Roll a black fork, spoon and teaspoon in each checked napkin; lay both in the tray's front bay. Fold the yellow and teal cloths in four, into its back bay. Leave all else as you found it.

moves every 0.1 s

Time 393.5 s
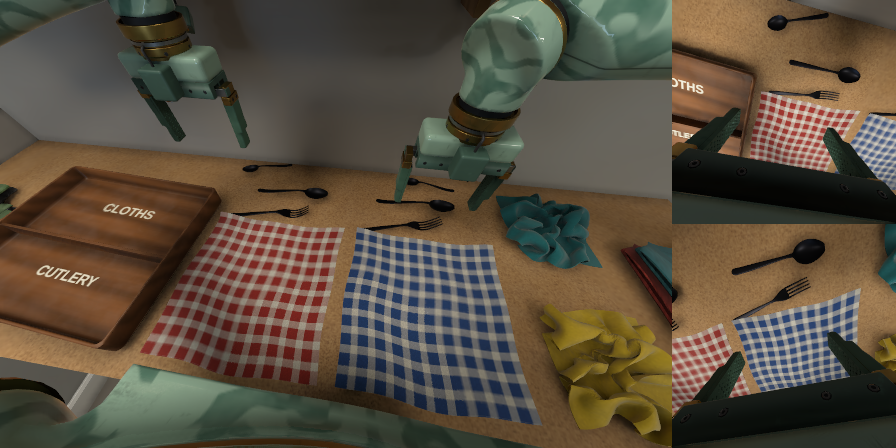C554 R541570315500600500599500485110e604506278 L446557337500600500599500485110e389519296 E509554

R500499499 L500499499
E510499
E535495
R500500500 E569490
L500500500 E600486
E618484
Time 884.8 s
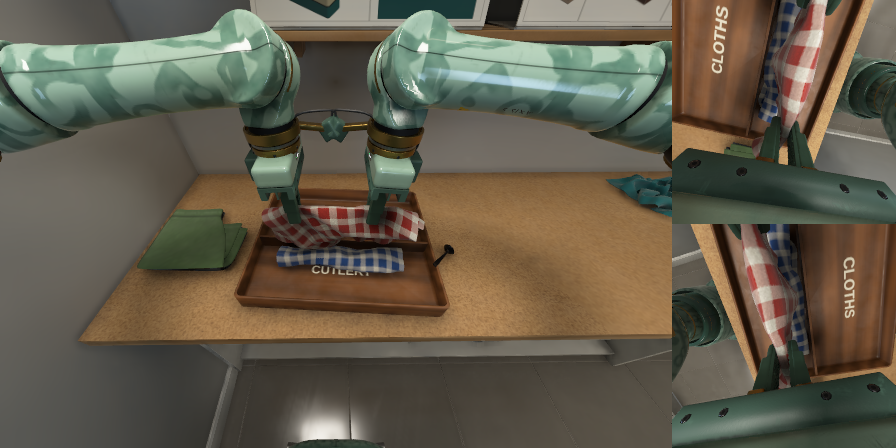C545 R516567322493600500500500600013e588517298 L483567322507600500500500400011e411517296 E500546

L500498502
hold
hold
hold
hold
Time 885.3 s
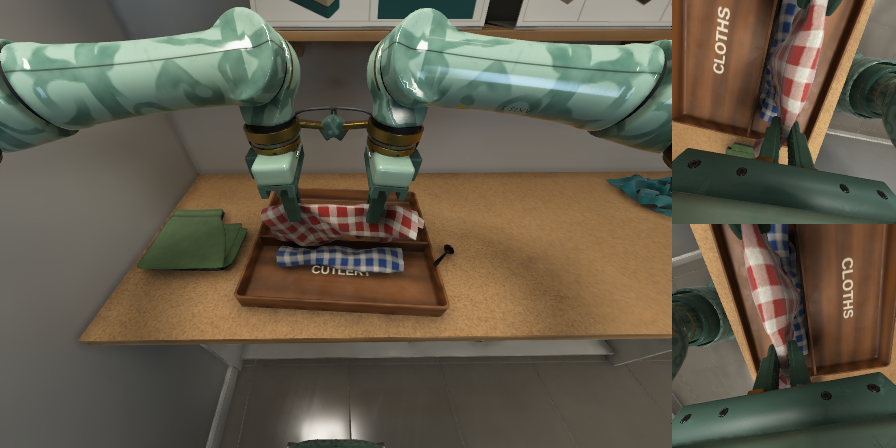C545 R516567322493600500500500600013e588517298 L483567322507600500500500400011e411517296 E500546

B500498500
B500496500
B500495500
B501494500
B501493500
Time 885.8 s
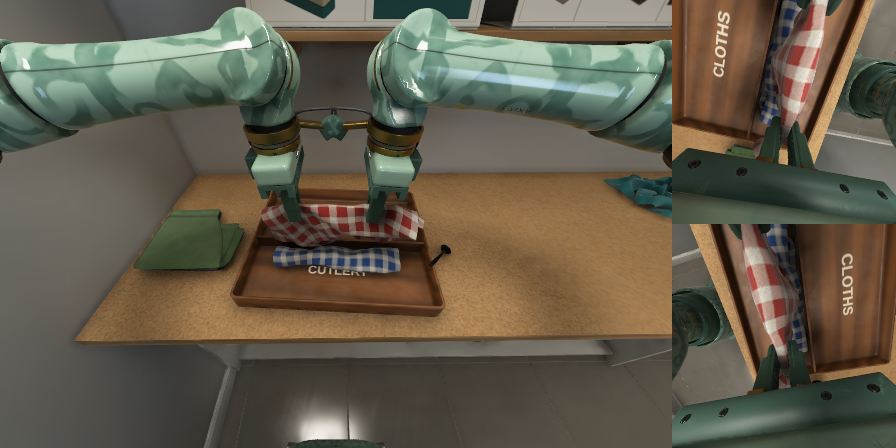C545 R516567323493600500500500600013e588517298 L483567322507600500500500400011e411517296 E500546

B501492500
B500491500
B500490500
B500490500
B501489500
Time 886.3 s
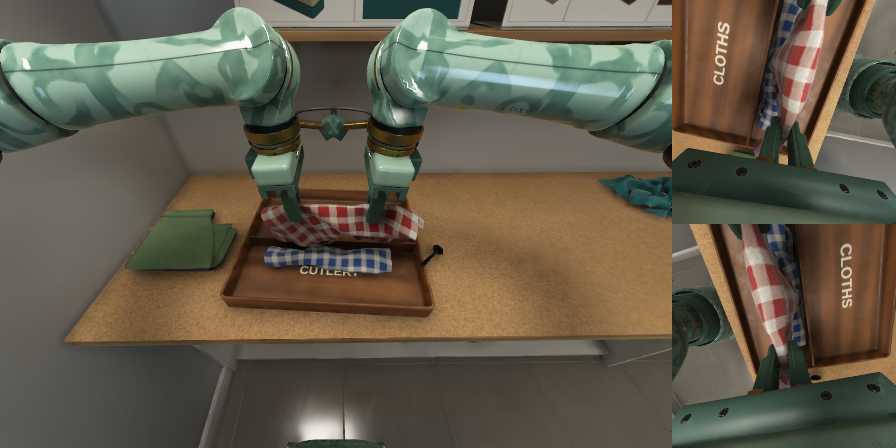C545 R516567322493600500500500600013e588517298 L483567322507600500500500400011e411517296 E500546

B501489500
B501489500
B501490499
B501490499
B500490500
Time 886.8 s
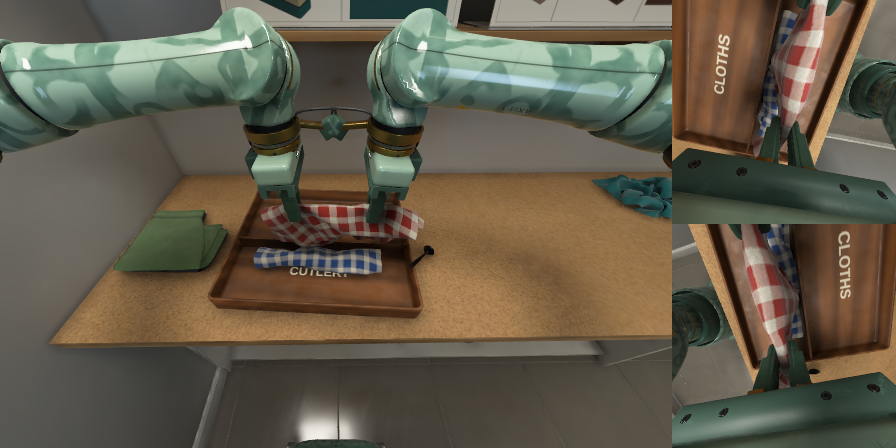C545 R516567322493600500500500600013e588517298 L483567322507600500500500400011e412517296 E500546

B500491500
B500492500
B501493500
B501494500
B500496500
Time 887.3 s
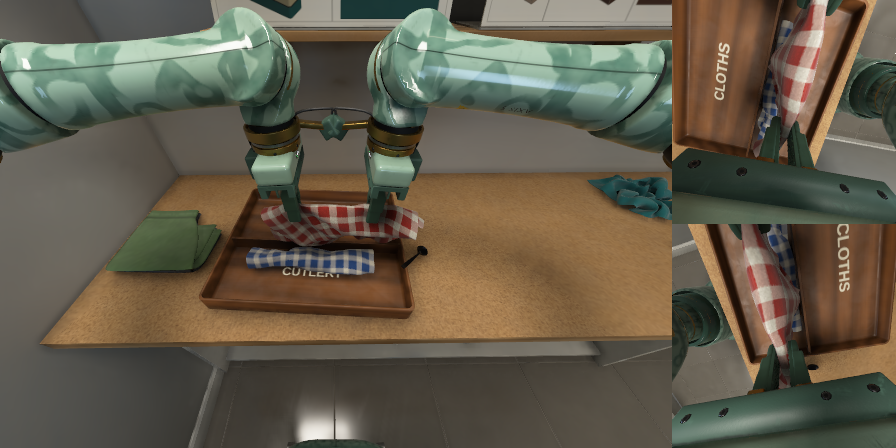C545 R516567322493600500500500600013e588517298 L483567322507600500500500400011e411517296 E500546

B500497500
hold
hold
B500499500
B500497500
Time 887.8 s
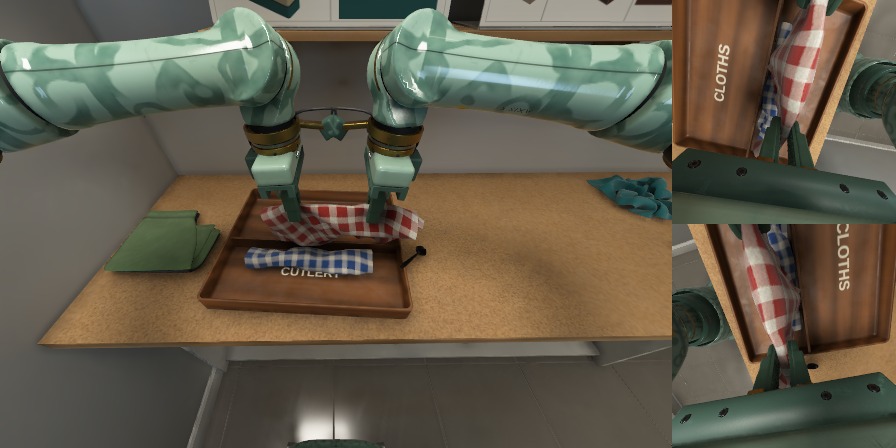C545 R516567322493600500500500600013e588517298 L483567322507600500500500400011e412517296 E500546

B500496500
B500495500
B501493500
B501492500
B501492500
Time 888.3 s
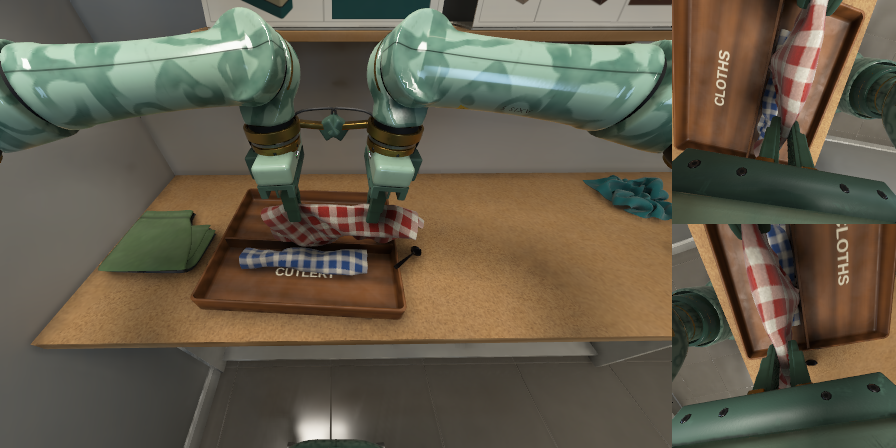C545 R516567322493600500500500600013e588517298 L483567322507600500500500400011e411517296 E500546

B500491500
B500490500
B500489500
B501489500
B501489500
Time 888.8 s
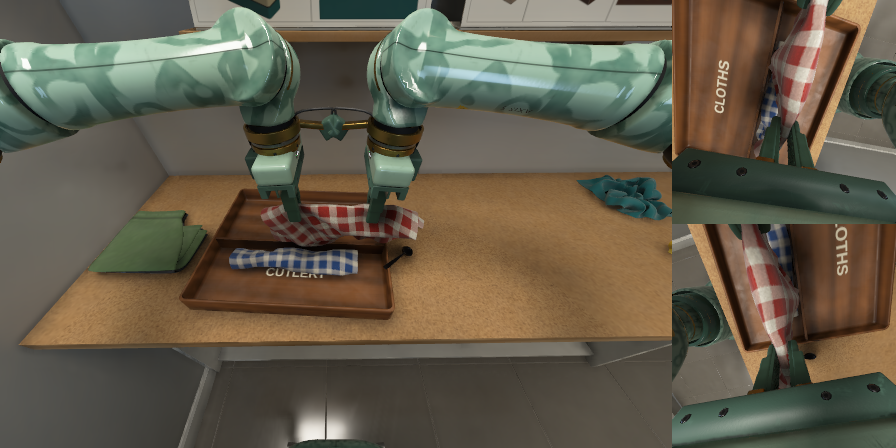C545 R516567322493600500500500600013e587517298 L483567322507600500500500400011e411517296 E500546

B501490500
B501490500
B501490499
B500490499
B500491500
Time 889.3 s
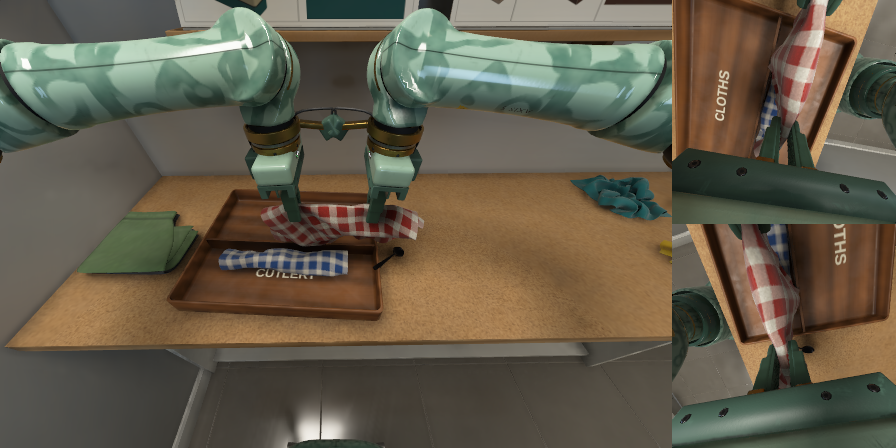C545 R516567322493600500500500600013e588517298 L483567322507600500500500400011e411517296 E500546

B500492500
B501494500
B501495500
B500496500
B500497500
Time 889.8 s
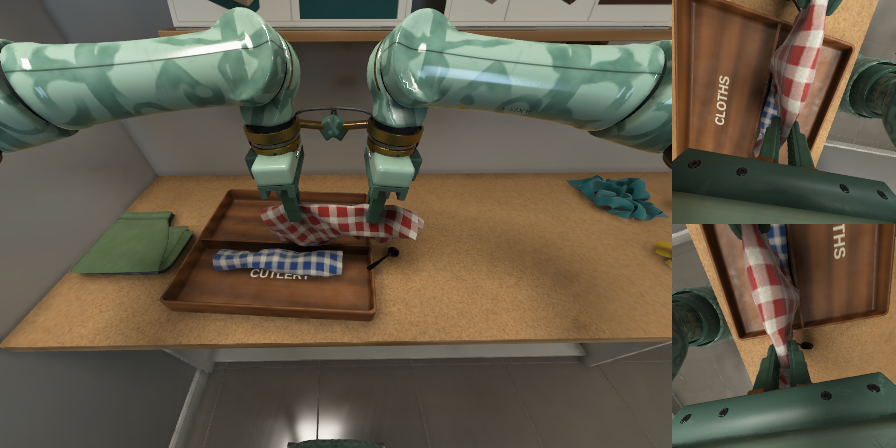C545 R516567322493600500500500600013e588517298 L483567322507600500500500400011e411517296 E500546

hold
B500499500
B500498500
B500497500
B500496500
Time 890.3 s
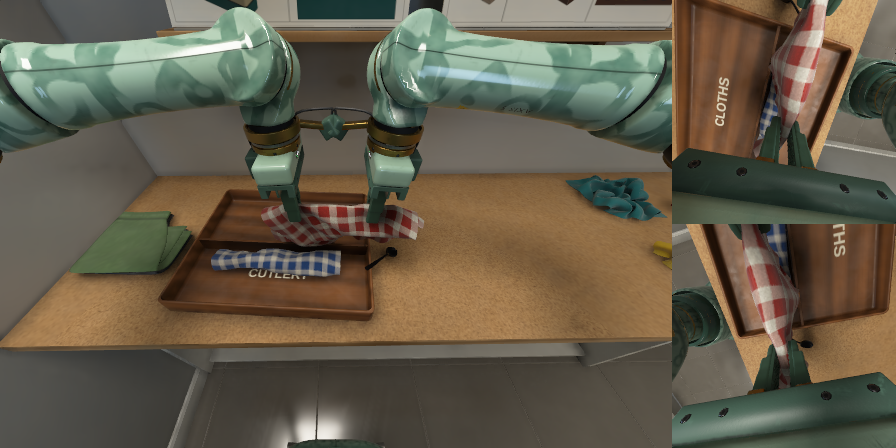C545 R516567322493600500500500600013e588517298 L483567322507600500500500400011e411517296 E500546

B500495500
B501494500
B501492500
B501491500
B500491500
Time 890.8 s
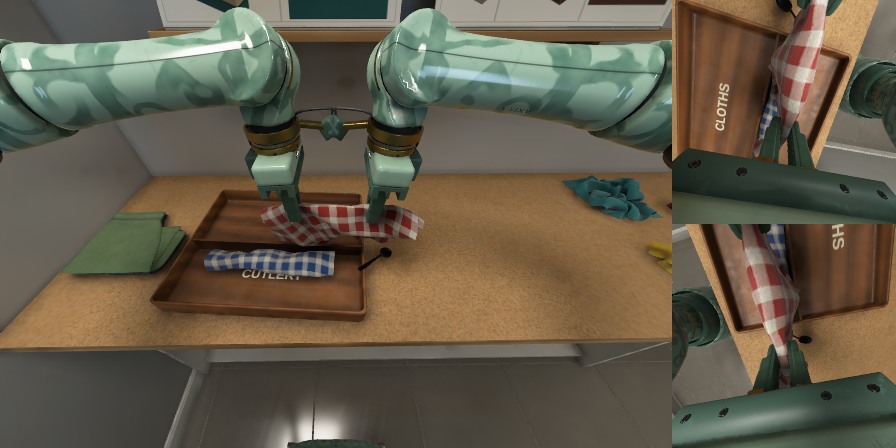C545 R516567322493600500500500600013e588517298 L483567322507600500500500400011e411517296 E500546

B500490500
B501489500
B501489500
B501489500
B500489500
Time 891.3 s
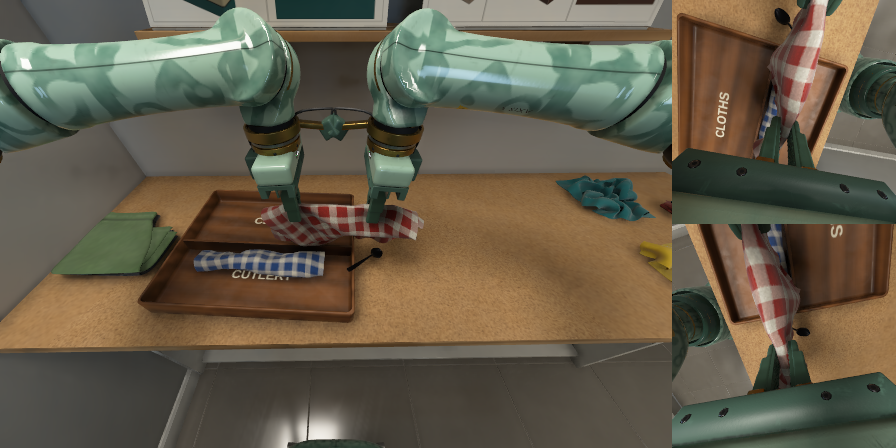C545 R516567322493600500500500600013e588517298 L483567322507600500500500400011e411517296 E500546

B500490500
B501490500
B501490500
B501491500
B500492499
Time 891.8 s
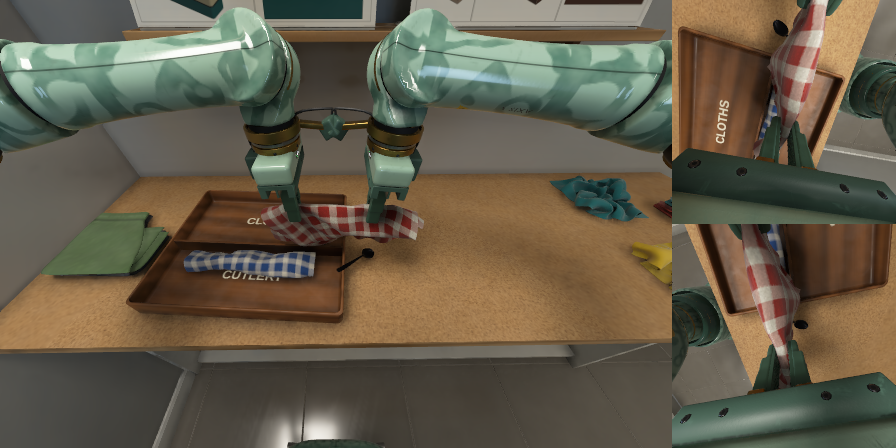C545 R516567322493600500500500600013e588517298 L483567322507600500500500400011e411517296 E500546

B500493500
B500494500
B501496500
B501497500
hold
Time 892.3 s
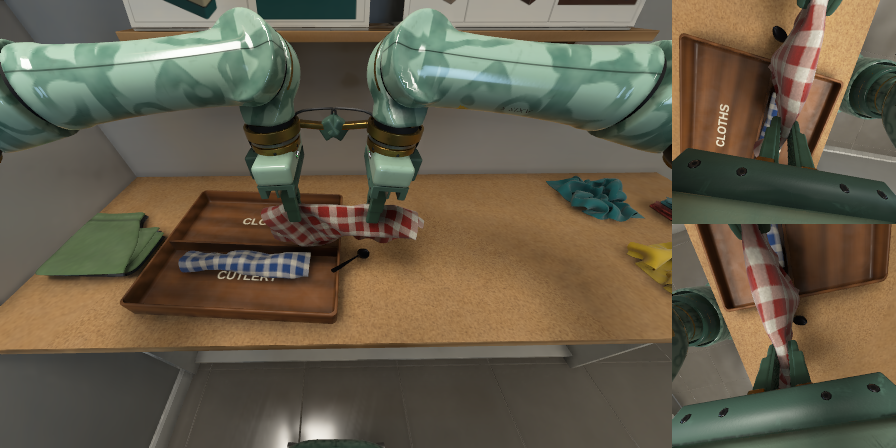C545 R516567322493600500500500600013e588517298 L483567322507600500500500400011e411517296 E500546

hold
B500499500
B500497500
B500496500
B500495499
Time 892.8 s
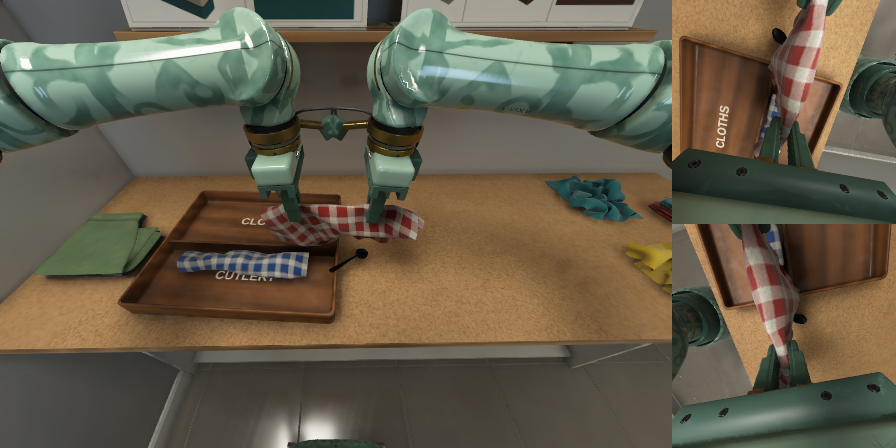C545 R516567322493600500500500600013e588517298 L483567322507600500500500400011e411517296 E500546

B500494500
B500493500
B501492500
B501490500
B501490500
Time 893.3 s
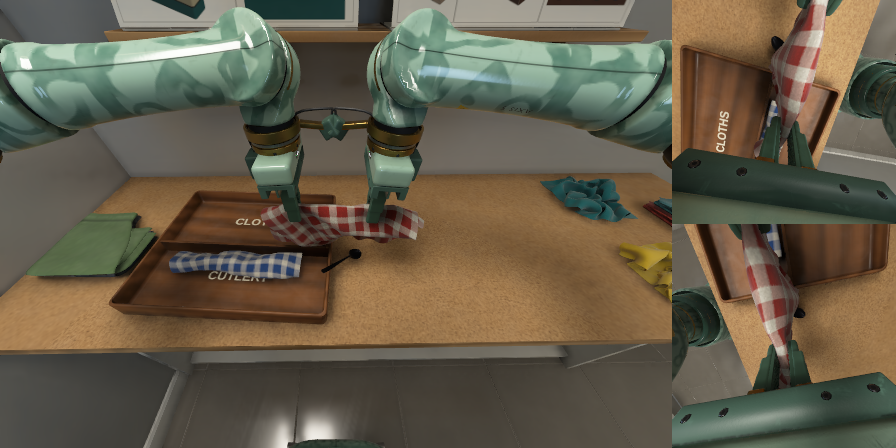C545 R516567322493600500500500600013e588517298 L483567322507600500500500400011e412517296 E500546

B500489500
B500489500
B501489500
B501490500
B501490500
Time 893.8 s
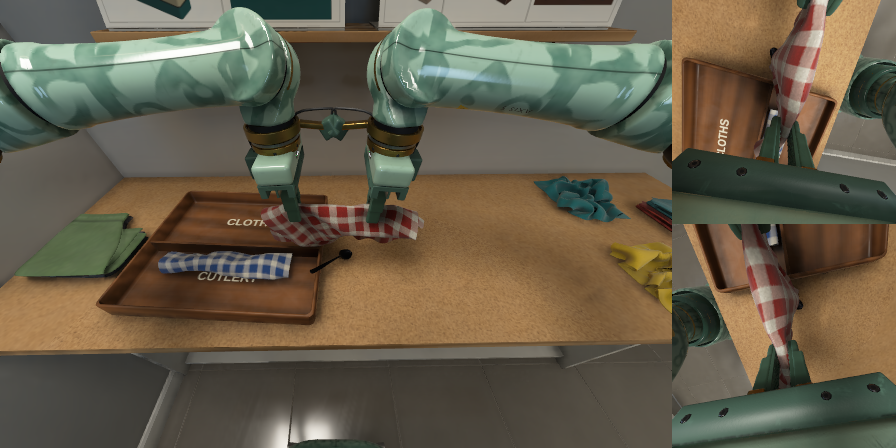C545 R516567322493600500500500600013e588517298 L483567322507600500500500400011e411517296 E500546

B500490500
B501490499
B501491499
B501493500
B500494500
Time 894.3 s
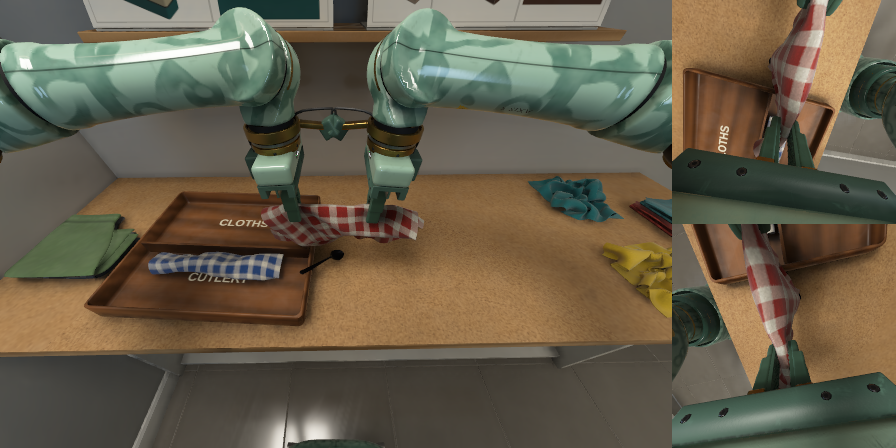C545 R516567322493600500500500600013e588517298 L483567322507600500500500400011e411517296 E500546

B500495500
B500496500
B500497500
hold
hold
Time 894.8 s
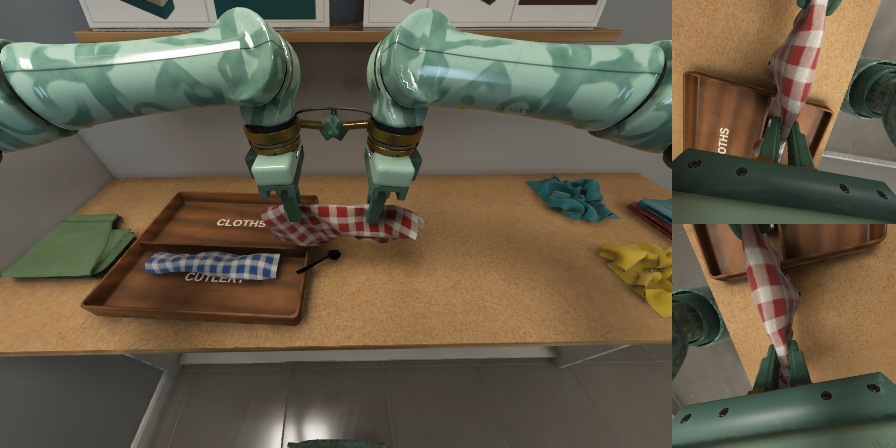C545 R516567322493600500500500600013e588517298 L483567322507600500500500400011e411517296 E500546

B500498500
B500497500
B500495500
B501494500
B501492500
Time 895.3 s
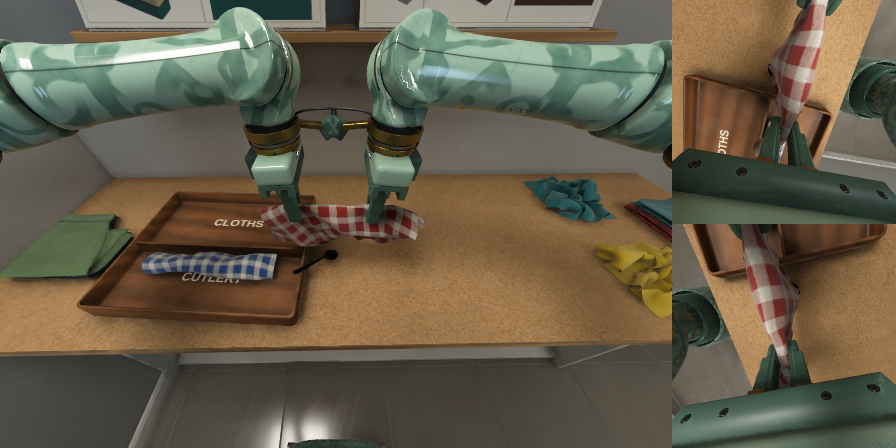C545 R516567322493600500500500600013e588517298 L483567322507600500500500400011e412517297 E500546

B501492500
B500491500
B500490500
B501489500
B501489500
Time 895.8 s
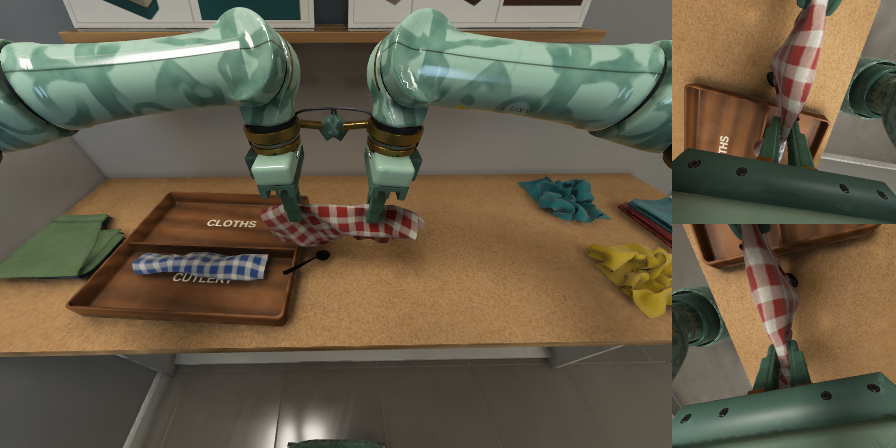C545 R516567323493600500500500600013e588517298 L483567322507600500500500400011e411517296 E500546

B501490500
B500490500
B501490500
B501490500
B501491500
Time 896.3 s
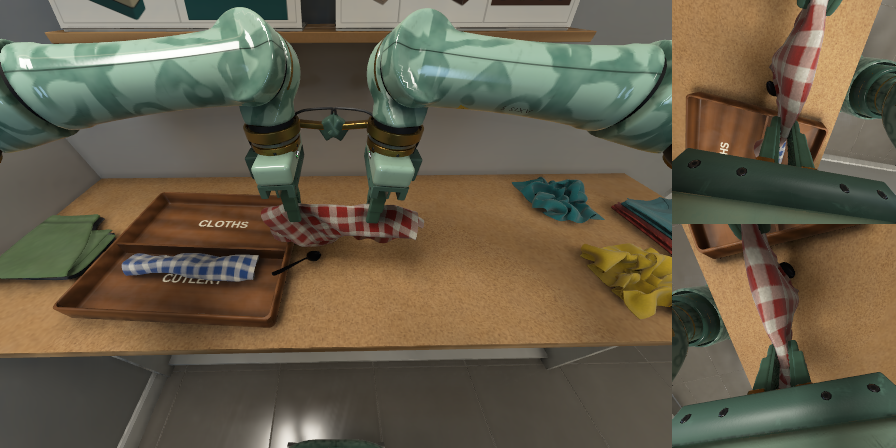C545 R516567322493600500500500600013e588517298 L483567322507600500500500400011e411517296 E500546

B500492500
B500493500
B500494500
B500495500
hold
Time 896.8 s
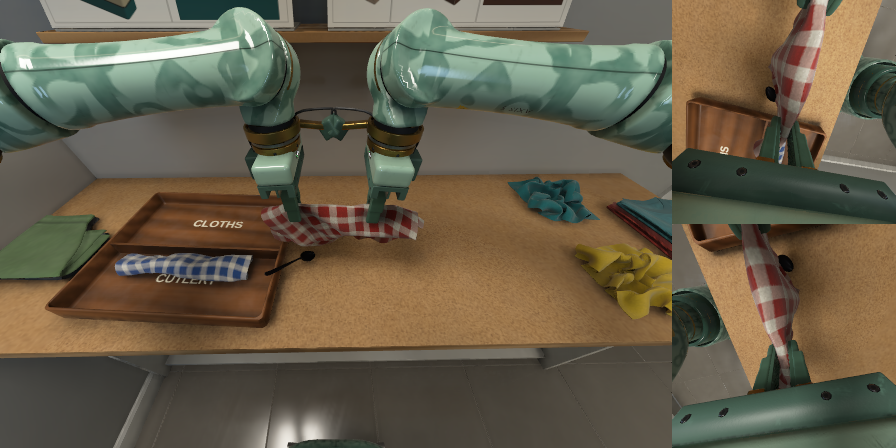C545 R516567322493600500500500600013e588517298 L483567322507600500500500400011e411517296 E500546

B500499500
B500499500
B501498500
B501497500
B500496499
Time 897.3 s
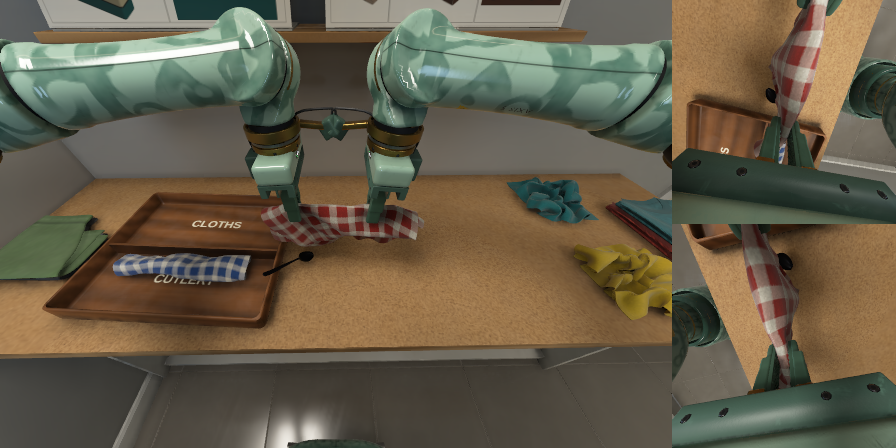C545 R516567322493600500500500600013e588517298 L483567322507600500500500400011e411517296 E500546

B500495500
B500493500
B501492500
B501491500
B501490500
